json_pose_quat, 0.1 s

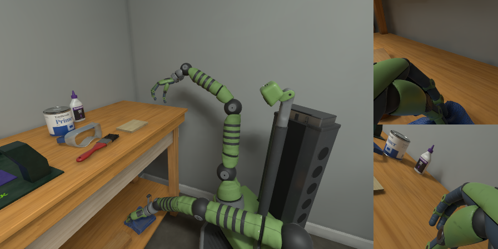R 371 -590 1050, 28 -8 -96, 92 -27 29, 50, tips 15 8 146, 23 73 144, 6 73 144. L 643 -451 264, 31 -47 -82, -94 -27 -19, 1, tips 15 -29 146, 23 -45 144, 7 -46 145. Camera 639 517 1324, -35 -86 -37, -93 38 1
{"right": {"position": [0.371, -0.590, 1.050], "rotation": [0.116, 0.793, 0.591, 0.088], "gripper": 0.050, "thumb": [0.015, 0.008, 0.146], "index": [0.023, 0.073, 0.144], "middle": [0.006, 0.073, 0.144]}, "left": {"position": [0.643, -0.451, 0.264], "rotation": [0.094, 0.746, -0.597, 0.281], "gripper": 0.001, "thumb": [0.015, -0.029, 0.146], "index": [0.023, -0.045, 0.144], "middle": [0.007, -0.046, 0.145]}}

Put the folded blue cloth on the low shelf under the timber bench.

{"right": {"middle": [0.006, 0.072, 0.144]}, "left": {"position": [0.649, -0.447, 0.265], "rotation": [0.046, 0.743, -0.597, 0.299], "gripper": 0.000, "thumb": [0.016, -0.044, 0.145], "index": [0.021, -0.038, 0.140], "middle": [0.006, -0.039, 0.141]}}
